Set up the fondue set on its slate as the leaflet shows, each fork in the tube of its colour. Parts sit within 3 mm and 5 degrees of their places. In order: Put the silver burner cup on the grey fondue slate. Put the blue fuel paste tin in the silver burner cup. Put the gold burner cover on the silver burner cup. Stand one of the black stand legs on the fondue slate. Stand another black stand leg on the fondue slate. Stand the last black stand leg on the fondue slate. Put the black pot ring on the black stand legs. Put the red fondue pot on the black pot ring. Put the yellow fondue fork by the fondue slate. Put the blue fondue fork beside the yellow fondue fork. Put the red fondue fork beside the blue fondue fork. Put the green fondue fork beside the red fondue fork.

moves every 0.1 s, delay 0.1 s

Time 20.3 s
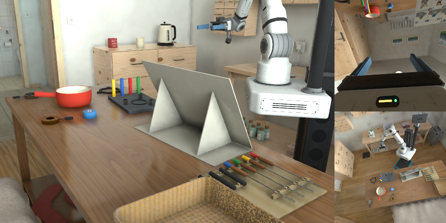C517 R549517669417507445554496416110e608442641

hold
B501500496
B502500487
B504500473
B506500456
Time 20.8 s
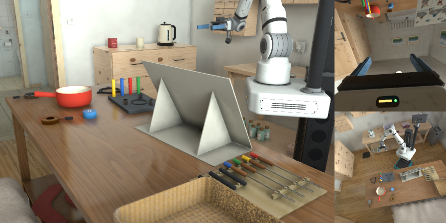C517 R549517670416507446554496416110e608442642

R501500501 B508500440
B509499425
R501500501 B511499412
B513498403
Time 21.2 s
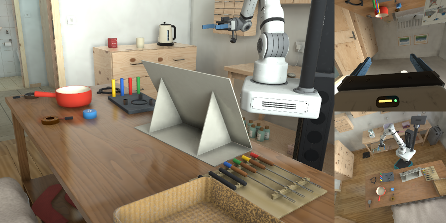C517 R556517681410507457543496410110e611442645

B514498396
B512499392
R501499498 B512499389
R502499500500501500500 B513496393
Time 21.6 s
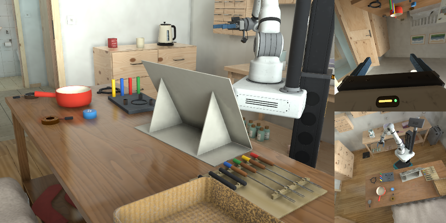C517 R574516697402507480520496402110e619442650

R500502505 B511497402
R499500499 B508499412
B508495426
R499502504 B506495442
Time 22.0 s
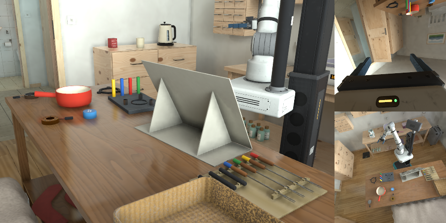C517 R593516708400507502498496400110e627442652

B502497460
B502495474
R499501502500499500500
R498502503
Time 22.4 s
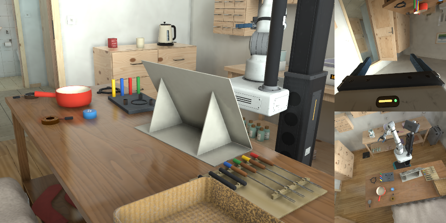C517 R599517712401507508492495400110e629442652

hold
hold
hold
hold
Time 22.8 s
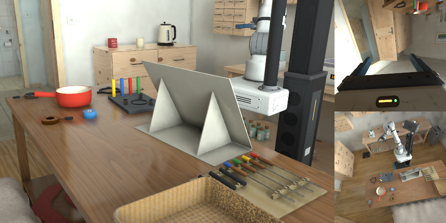C517 R599517711401507507492496400110e629442653

hold
hold
hold
B500500500
B502500500
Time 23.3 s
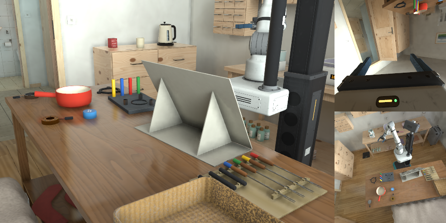C517 R599517711401507507492496400110e629442652

B506500500
B511500500
B516500500
B522500501
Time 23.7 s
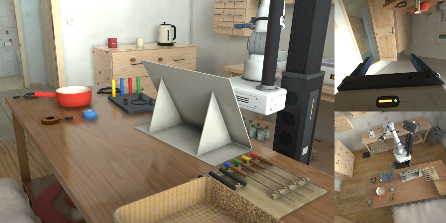C517 R596517714401507508492496400110e626442656

B528501502
B533501503
B537501503
B541501502
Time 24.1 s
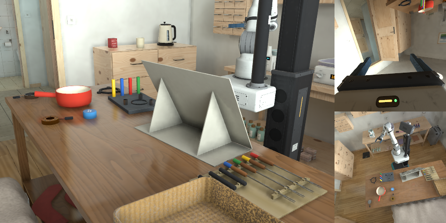C517 R588517725401507508491496400110e618442666

B545501502
B548501501
B551501500
B553502500
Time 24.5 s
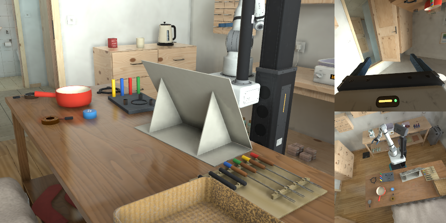C517 R574517740401507508491496400110e604442682

B555501499
B556501498
B556501498
B556501497
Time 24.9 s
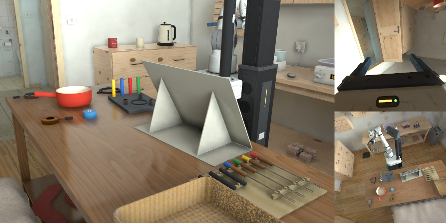C517 R558517758401507508491496400110e588442700

B556501496
B554501496
B552501495
B550501494
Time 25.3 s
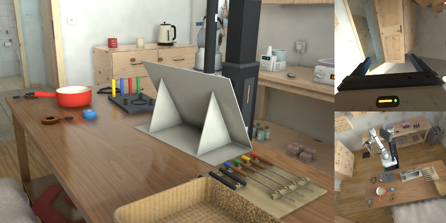C517 R544517774401507508491496400110e576442713

B547500494
B544500493
B540500494
B535500494
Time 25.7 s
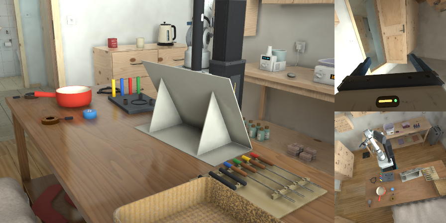C517 R531517789401507509491496401110e563442728

B531500494
B526499494
B520499495
B515499496
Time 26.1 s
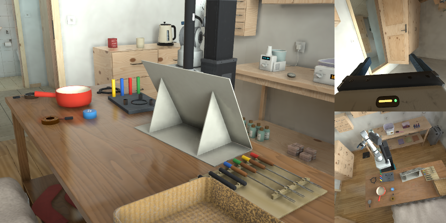C517 R524517799401507509490495401110e554442739

B510499497
hold
hold
hold
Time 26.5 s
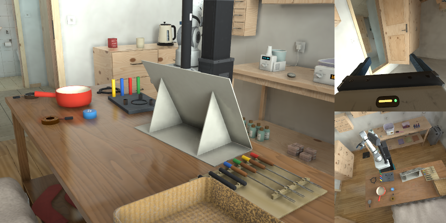C517 R522517801401507509490496401110e551442742

R495502497500499499480 B500500500
R489504492499497498500
R481507482498494495500
R473511475498491493500
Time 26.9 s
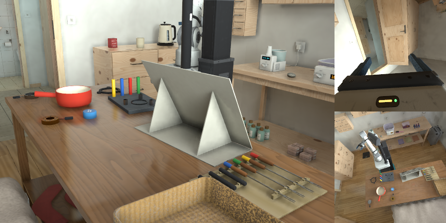C517 R517519797401510505495494400099e549441741

R464514468499487491500
R460515465499485489500
R459515462501482489500
R459515461502480489500
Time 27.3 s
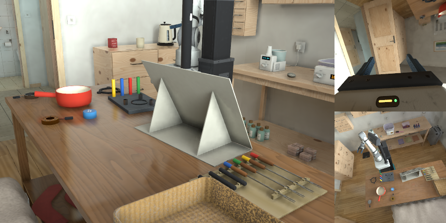C517 R501525782405525483516493401090e540438736

R459515461504478489500
R460514461506477489500
R461514461507475490500
R462514462508473491500
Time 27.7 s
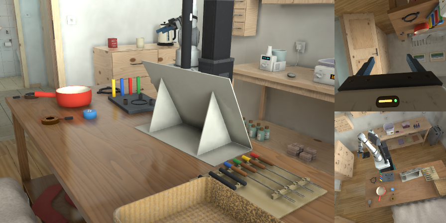C517 R485531768418539459543495410090e532436733

R462513462510472492500
R462513462512471493500
R462512463512471494500
R462512465512471496500
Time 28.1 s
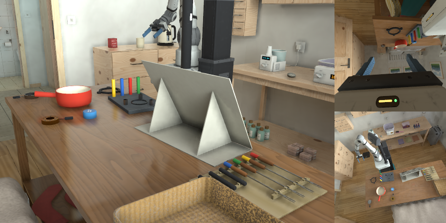C517 R469537751446556437576500435090e521435729

R462512465513471497500
R461512465514471499500
R461511466513471501500
R461511467513472502500
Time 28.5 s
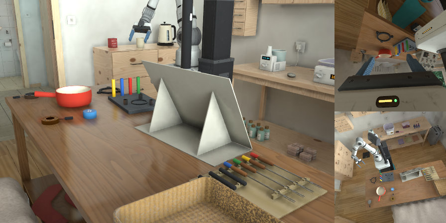C517 R450543735482572433598506480090e507436725

R460511467513474503500
R459511467513475504500
R458511468512477505500
R457510468511478506500
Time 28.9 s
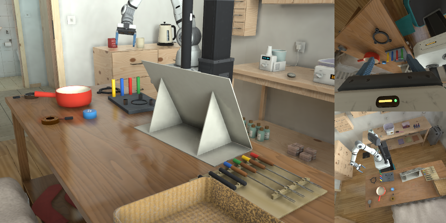C517 R433548721502584445598511519090e494438719

R458510468511479507500
R457511468511480508500
R456511468510481509500
R456511468509482509500
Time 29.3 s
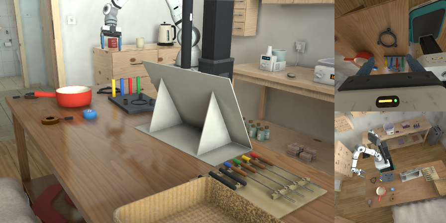C517 R415552708507592461585515550090e483443712

R456511468509483509500
R455511467509484510500
R455511467508485511500
R455511468508485511500
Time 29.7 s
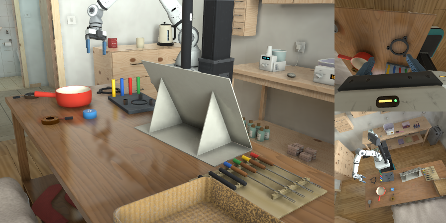C517 R396557694502597475568517571090e472449704

R455512468507486511500
R454513467507487511500
R454513468507487512500
R455513468507487512500
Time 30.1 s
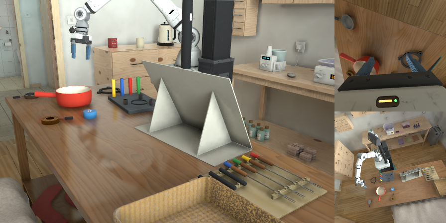C517 R376563681491599485549517586090e461457695

R455514468506488513500
R454515468506488513500
R455516468506488513500
R455517468506488514500
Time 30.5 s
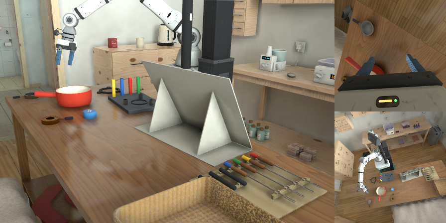C517 R359568669478597491531516594090e454465688

R455519468506488514500
R456521469506488514500
R458525471506488515500
R460527472506488515500
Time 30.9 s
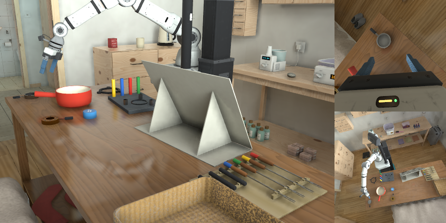C517 R340577655461592494511511599090e445480679

R466527476506488514500
R472526480506489512500
R481520488504492509500
R489514494502495506500
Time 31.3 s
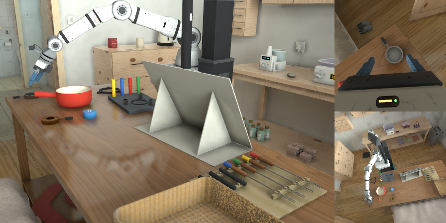C517 R327588645446584494492502600090e439496673

R495506498501498503500
hold
hold
hold
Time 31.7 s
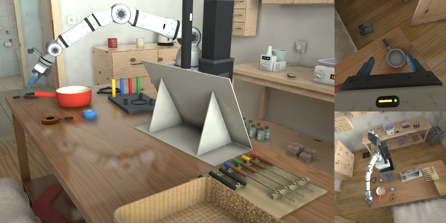C517 R325591644443582494489500599090e438501671

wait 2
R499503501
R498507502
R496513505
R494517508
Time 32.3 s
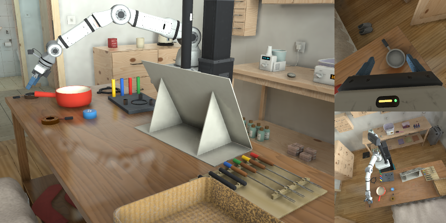C517 R324593645443582494489500599090e437504672

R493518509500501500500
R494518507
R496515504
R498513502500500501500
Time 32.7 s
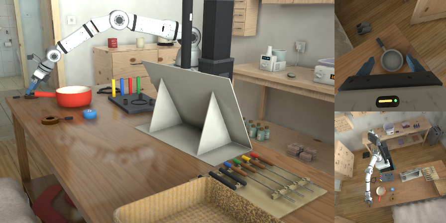C517 R322601648443582494490500600090e435511673

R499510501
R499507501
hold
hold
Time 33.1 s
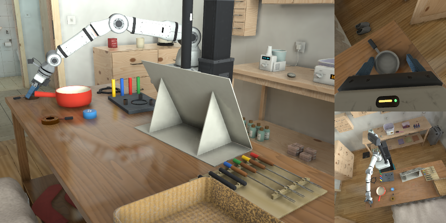C517 R321604648443582494490500600090e434513673

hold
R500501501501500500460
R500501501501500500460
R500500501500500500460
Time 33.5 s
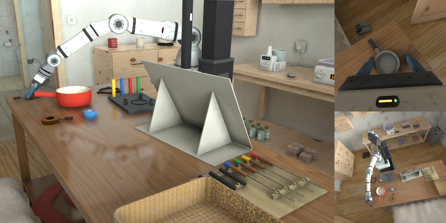C517 R321604648443582494490500599081e434513673

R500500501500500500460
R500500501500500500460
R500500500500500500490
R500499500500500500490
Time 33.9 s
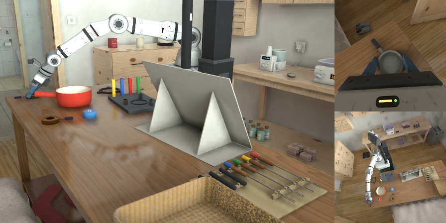C517 R321605648443582494490500599068e434513673

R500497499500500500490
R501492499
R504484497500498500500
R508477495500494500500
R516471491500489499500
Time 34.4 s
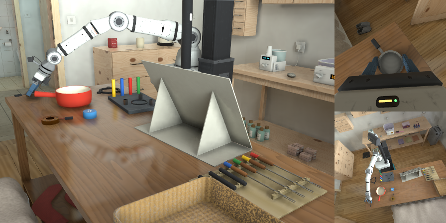C517 R323599647443582492486500599068e436507673

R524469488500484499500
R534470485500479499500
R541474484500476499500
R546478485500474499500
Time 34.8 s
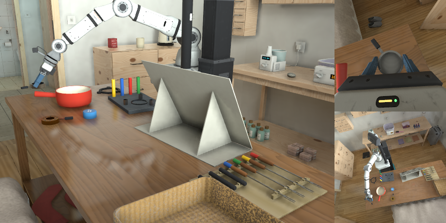C517 R336587641449583476458500591068e442488675

R550482485500473499500
R553485486500473499500
R556488486500473499500
R558490486500472499500
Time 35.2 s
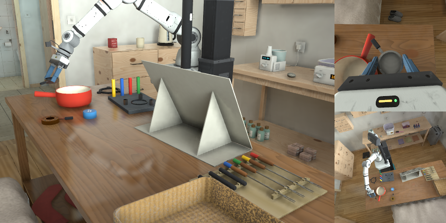C517 R359580634463583458426501567068e450473678

R559492487500471500500
R560495488500471500500
R560497488500472500500
R560499488500472500500
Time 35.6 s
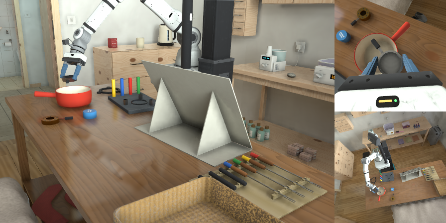C517 R384578629482583447405500532068e458463678

R561500489500471500500
R562502490500470500500
R561503490500470499500
R561504490499470499500
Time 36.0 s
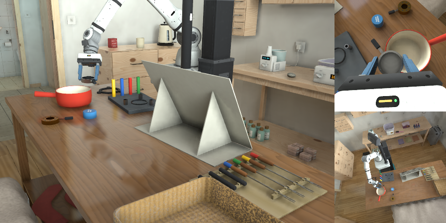C517 R410578624506583444401500489068e464459677

R561505491499469500500
R561506491499469500500
R560508492500469499500
R560510492500468499500
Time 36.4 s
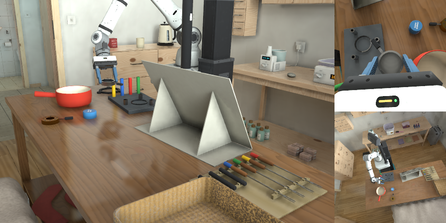C517 R435581620530582451415499447068e468457671

R559511493500467499500
R557512493500468499500
R552514494501470499500
R541516496501475499500
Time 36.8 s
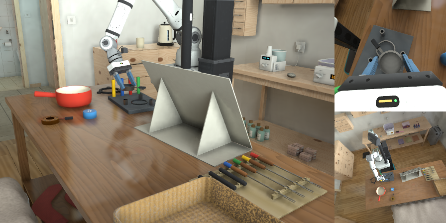C517 R460586617549582471449500414068e471459661

R529517498501482499500
R516514499500490499500
R506510499500496500500
R501505500500499500500
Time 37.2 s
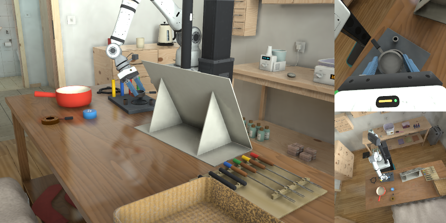C517 R468592616555581481465501406068e472462655

hold
hold
hold
R501502499500501500500
R503504497500502500500
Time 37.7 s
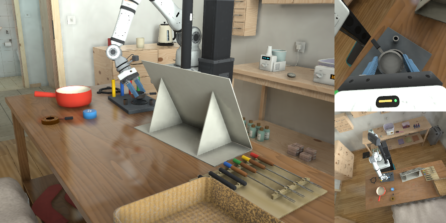C517 R468593616555582481465501406068e471463654

R504505494500503500500
R504506493500504500500
R503507494500504499500
R501507497500503499500
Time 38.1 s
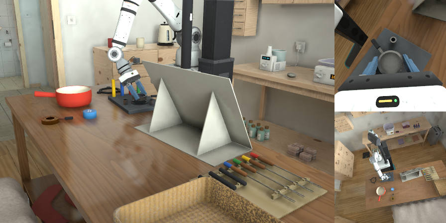C517 R470596614554581478460501408068e471465652

R500507498500502500500
R500507500
R500506500
R500505500
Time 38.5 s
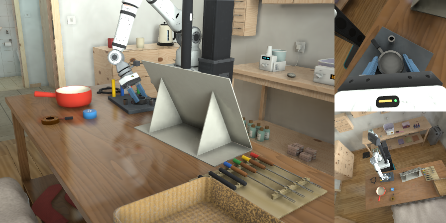C517 R469599613554581477459502409068e469467651

R501503500
hold
hold
R501502500500500500514
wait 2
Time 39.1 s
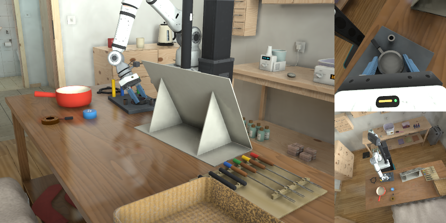C517 R469599613554581477459501409068e469467651

hold
hold
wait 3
R500497500500500500500
R500492499500501500500
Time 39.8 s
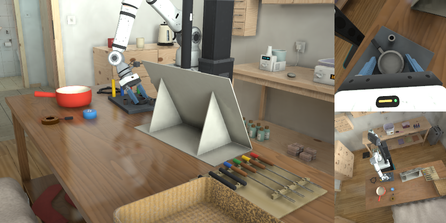C517 R470599613554581476459501409082e469467651

R497485497500504501500
R493480494501509501500
R484479487501517502500
R475480479502523503500
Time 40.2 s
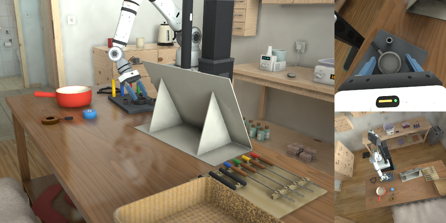C517 R467593611550582472450501414082e473461655

R466483473502527503500
R461487468502528503500
R458491466503526503500
R457494465503525502500
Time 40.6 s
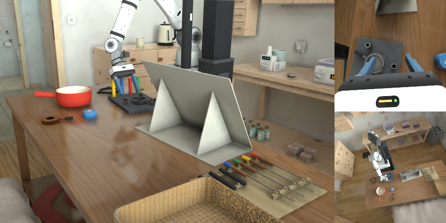C517 R454587601534585460423501436082e475459656

R456497465503525502500
R456499466503525502500
R457502467503527502500
R459504468504528501500
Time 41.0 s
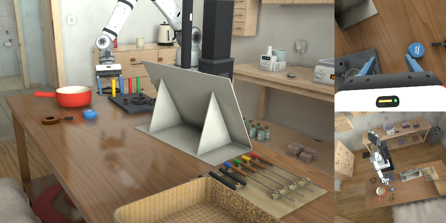C517 R433585584513588455404501473082e473465650

R464506473504527501500
R472508479503524501500
R482507488502518501500
R490505494501511500500
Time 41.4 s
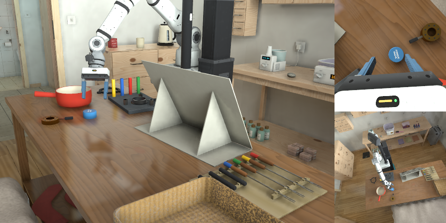C517 R419588574496591459401500511082e471471644

R496503498501505500500
hold
hold
hold
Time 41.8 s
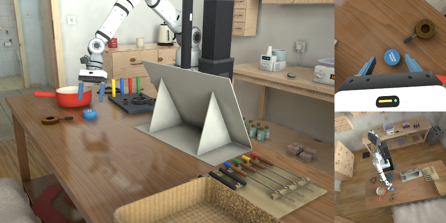C517 R417589573493591460402500518082e471472643

hold
R500504499
R500509498
R498516497
R496520496
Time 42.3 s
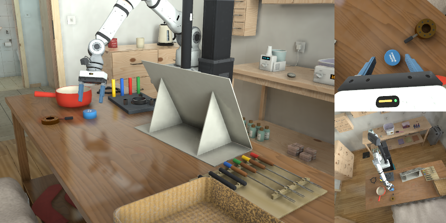C517 R417591573493591460402500518082e470473643

R496520497500501500500
R497518498
R499514498
R500510499
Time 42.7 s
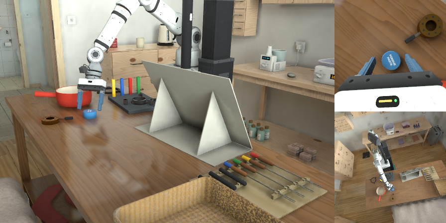C517 R416600571493591460402500519082e467481639

R500505500
hold
hold
R500500500
